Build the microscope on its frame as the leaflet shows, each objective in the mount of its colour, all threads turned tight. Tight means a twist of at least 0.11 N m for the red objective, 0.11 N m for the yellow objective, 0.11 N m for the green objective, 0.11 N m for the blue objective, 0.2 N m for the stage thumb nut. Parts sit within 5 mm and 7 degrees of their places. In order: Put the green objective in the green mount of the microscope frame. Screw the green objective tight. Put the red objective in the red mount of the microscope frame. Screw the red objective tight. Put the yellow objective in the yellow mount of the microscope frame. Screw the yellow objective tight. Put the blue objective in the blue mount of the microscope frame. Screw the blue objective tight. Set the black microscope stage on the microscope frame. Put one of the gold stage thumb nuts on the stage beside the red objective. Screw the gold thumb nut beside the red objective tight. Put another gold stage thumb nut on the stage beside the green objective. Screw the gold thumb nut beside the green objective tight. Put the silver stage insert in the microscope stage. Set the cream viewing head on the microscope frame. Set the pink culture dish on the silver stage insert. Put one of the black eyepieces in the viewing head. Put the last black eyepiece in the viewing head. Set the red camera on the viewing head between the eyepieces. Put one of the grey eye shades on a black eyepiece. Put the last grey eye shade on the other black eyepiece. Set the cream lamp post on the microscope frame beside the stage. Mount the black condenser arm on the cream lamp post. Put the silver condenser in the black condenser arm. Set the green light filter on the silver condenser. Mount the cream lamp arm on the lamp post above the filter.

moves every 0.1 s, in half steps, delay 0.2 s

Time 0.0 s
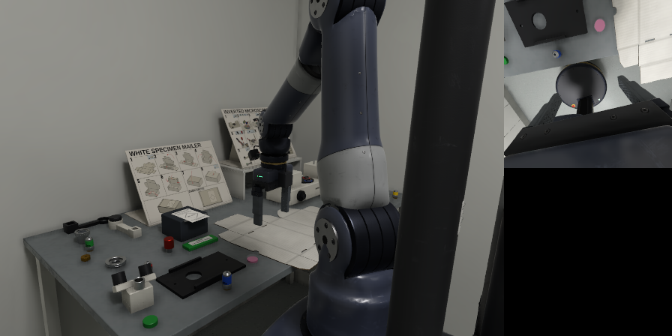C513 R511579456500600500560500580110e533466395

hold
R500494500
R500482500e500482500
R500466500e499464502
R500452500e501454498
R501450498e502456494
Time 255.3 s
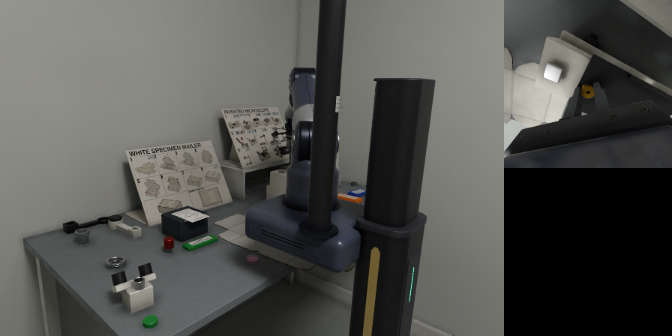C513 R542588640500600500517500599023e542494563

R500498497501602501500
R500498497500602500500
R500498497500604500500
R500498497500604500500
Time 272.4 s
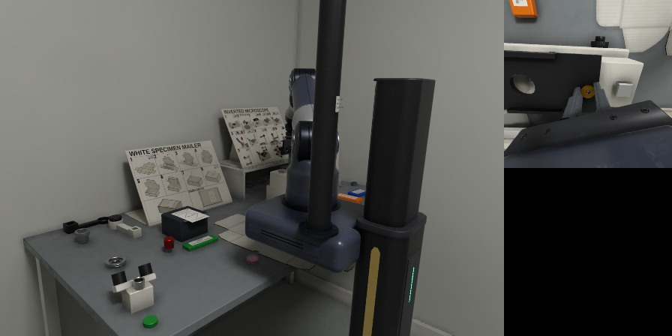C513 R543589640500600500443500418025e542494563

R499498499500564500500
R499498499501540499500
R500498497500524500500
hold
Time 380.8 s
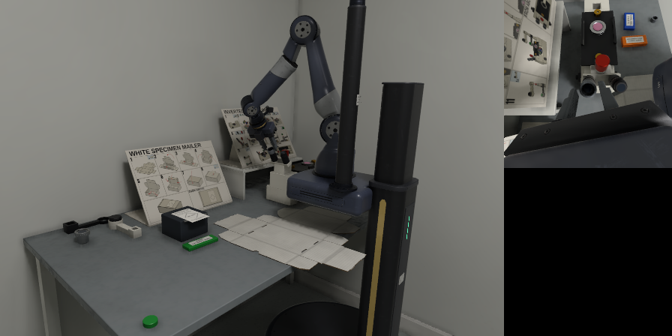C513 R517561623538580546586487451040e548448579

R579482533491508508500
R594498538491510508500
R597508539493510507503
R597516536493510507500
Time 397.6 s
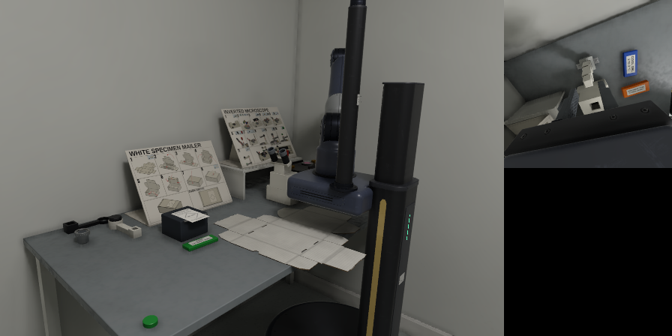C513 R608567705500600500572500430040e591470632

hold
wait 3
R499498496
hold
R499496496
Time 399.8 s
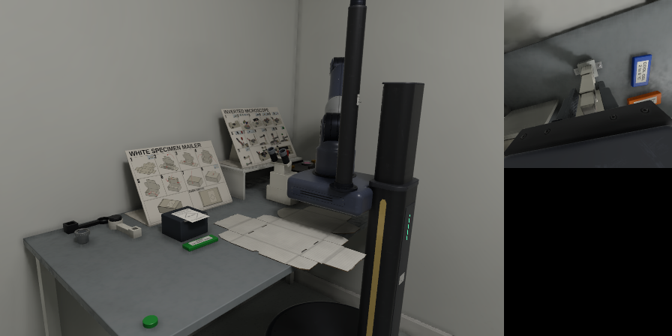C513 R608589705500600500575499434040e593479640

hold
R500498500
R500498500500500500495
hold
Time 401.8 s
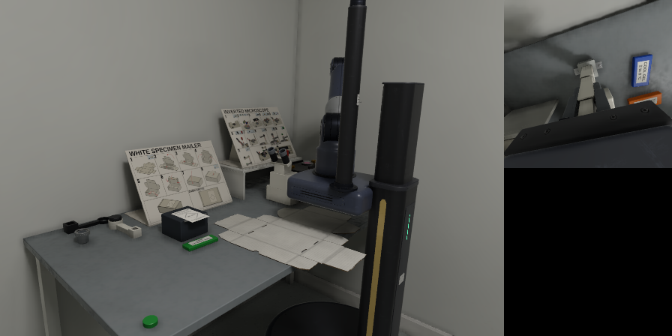C513 R608583705500600500575500434024e592475636

R481390482
R469398474500502500500
R458402465
R447418454
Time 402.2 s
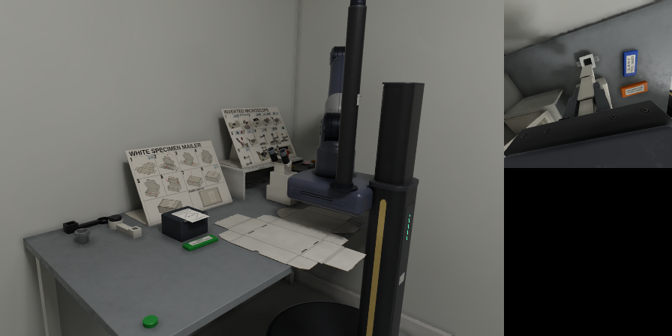C513 R605560703500600500575500434024e588464626

R437436446
R443472449500502500500
R456504464
R476516479
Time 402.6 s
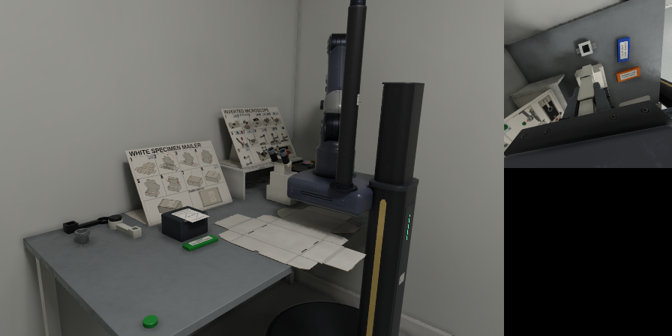C513 R593544693500600500574500433024e582455613

R492512491
R499504499
hold
hold
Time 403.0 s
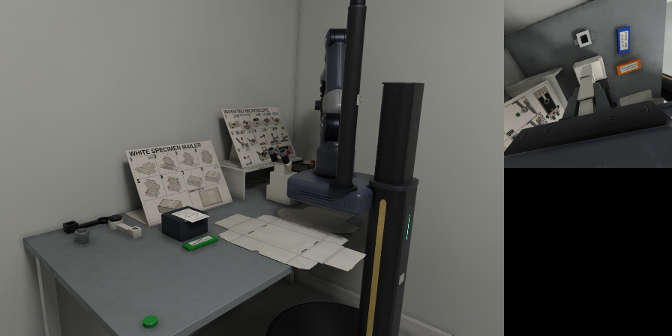C513 R588547689500600500574500432024e581454612

hold
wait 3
R487508485501500499500
R474520475
R476528476
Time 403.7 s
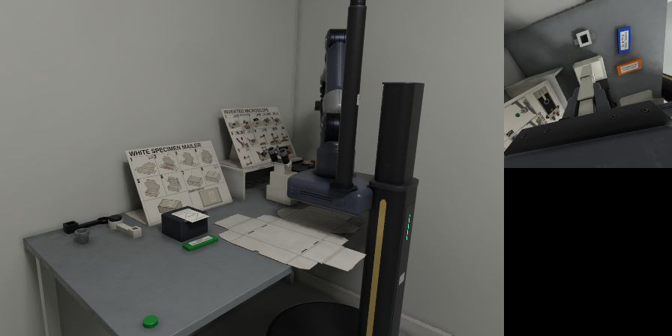C513 R587548688500600500574500432024e580454611

R487530485
R495524494500502500500
R497516497
R500514497
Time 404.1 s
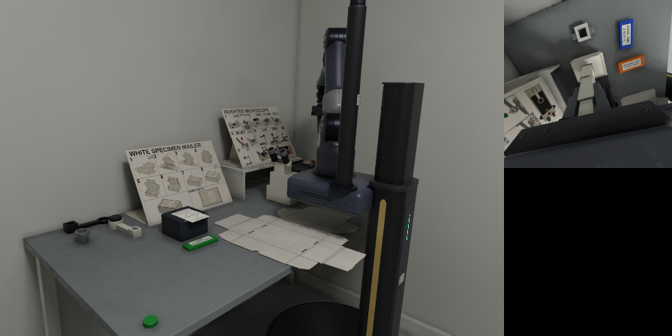C513 R584555685501600501573500432024e579453611

R500516497
R500524500
R500532500
R500526500
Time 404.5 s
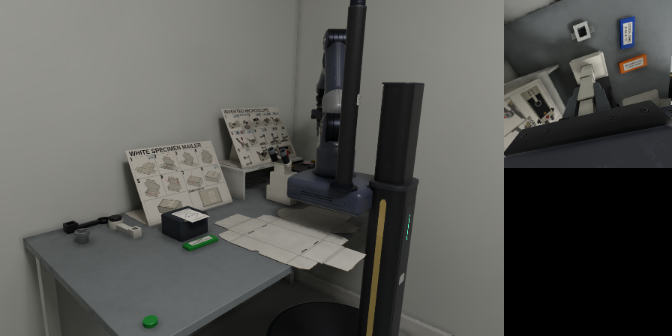C513 R584559685501600501573500432024e579455613

R501514499
R500506497
hold
hold
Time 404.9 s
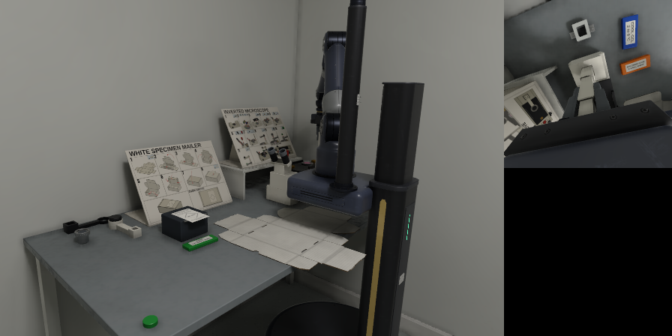C513 R584564685501600501573500432024e579456615

R500500500500500500510
R500500500500500500508
hold
hold
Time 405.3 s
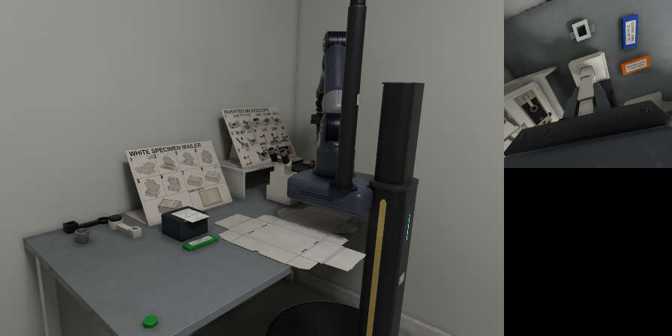C513 R584564685501600501573500432032e579456615

hold
hold
hold
hold
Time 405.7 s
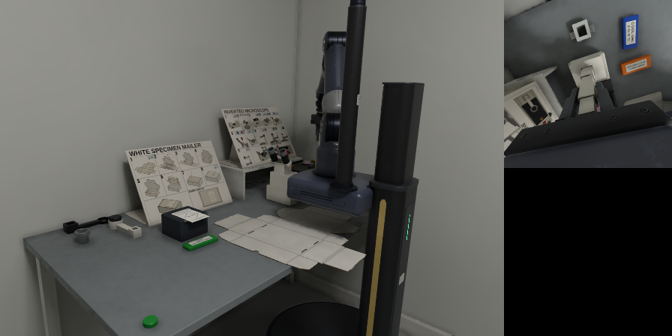C513 R584564685501600501573500432032e579456615

hold
hold
hold
hold
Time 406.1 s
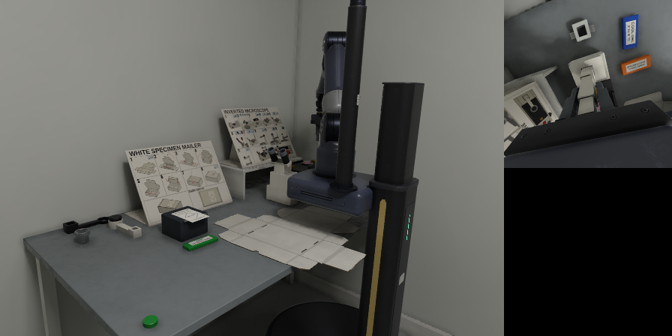C513 R584564685501600501573500432032e579456615

hold
hold
hold
hold
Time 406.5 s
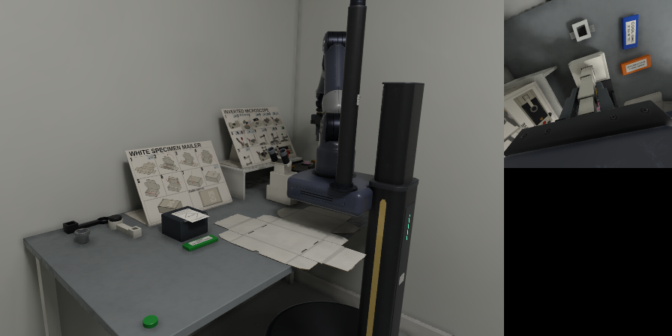C513 R584564685501600501573500432032e579456615

hold
hold
hold
hold
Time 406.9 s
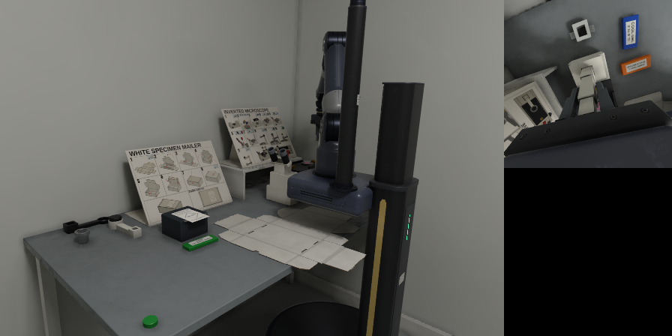C513 R584564685501600501573500432032e579456615

hold
hold
hold
hold
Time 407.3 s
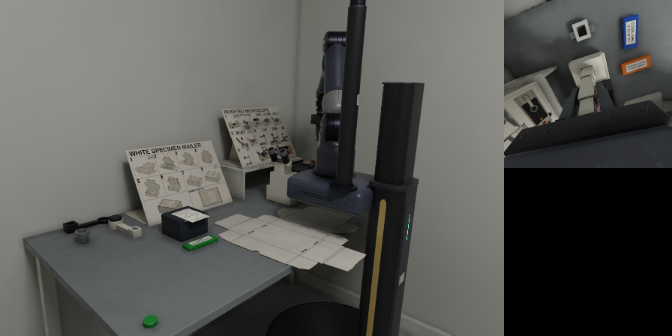C513 R584564685501600501573500432032e579456615

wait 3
R500472497
R500444497
R500422500
R499418499499498499503
R492428494500494497500
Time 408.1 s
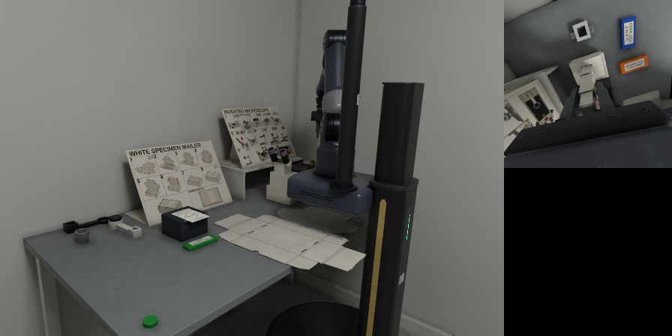C513 R584556684501600501573500432032e579453610

R482444489503490497507
R454464477506480497500
R429476464507472496507
R414486456507466493500
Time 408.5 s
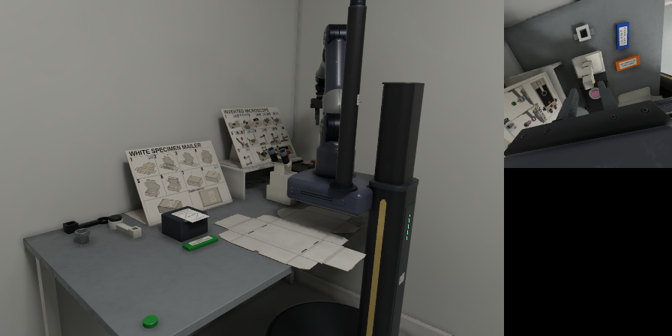C513 R581542683502600502577500436040e576449602

R410492455509466495506
R409496453510464496500
R410498455510466496503
R410502455510466496500
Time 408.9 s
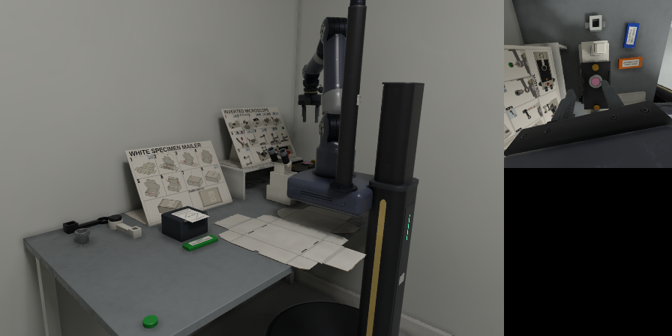C513 R562539674505599510591500458053e572446590

R409504456510466499500
R407504455510464499500
R407504455510466499500
R410506455508466500500
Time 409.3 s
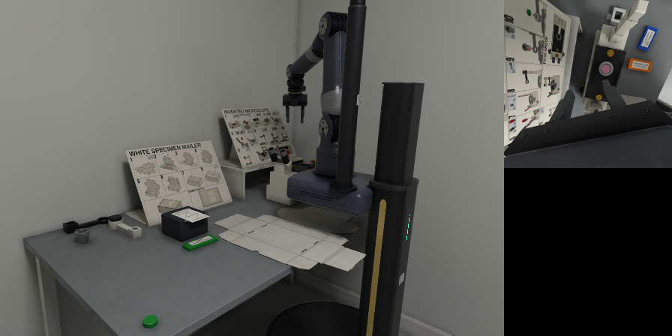C513 R542540663504598519598499483056e570444582

R407506455510464502500
R407506455510464502500
R407508455510466502500
R406510456510466505500
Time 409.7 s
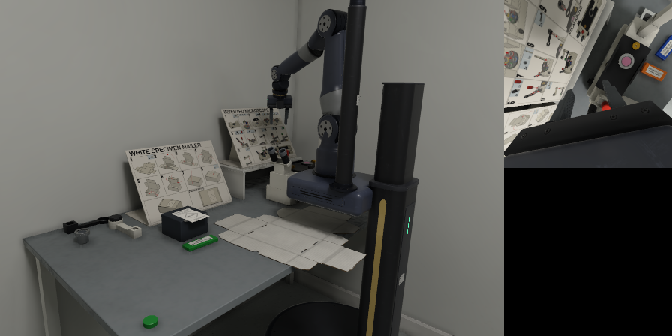C513 R522541653498596527600499509056e568444578

R404508454510466505500
R409508456510466505500
R417508459508470506500
R436506469504480504500
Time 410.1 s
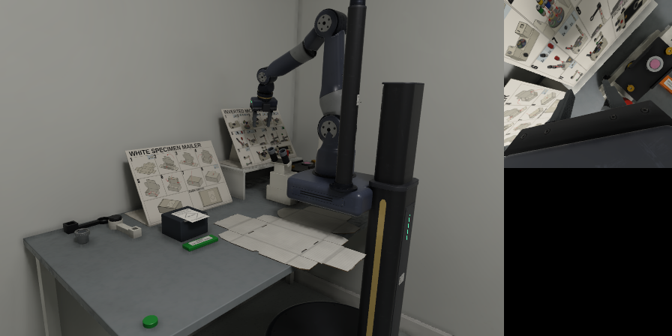C513 R501543643489594533594499534056e564444578

R457504480501490501500
R478502490
hold
hold
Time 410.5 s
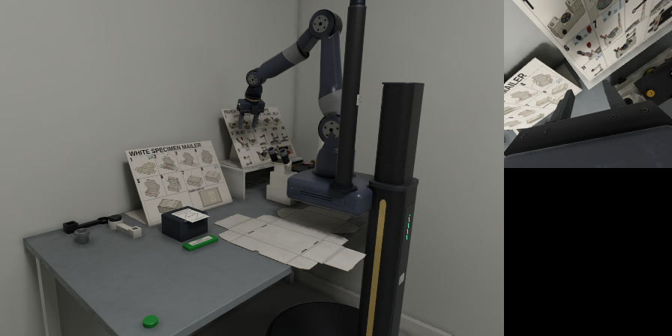C513 R489544637483592534589499546056e560445579

hold
hold
hold
hold
R504500502
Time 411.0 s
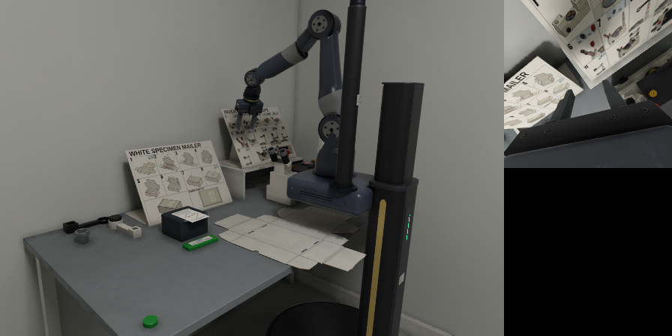C513 R489544637483592534589500546056e560445579

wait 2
R501500501
hold
B496500500
B484500500
B469500500
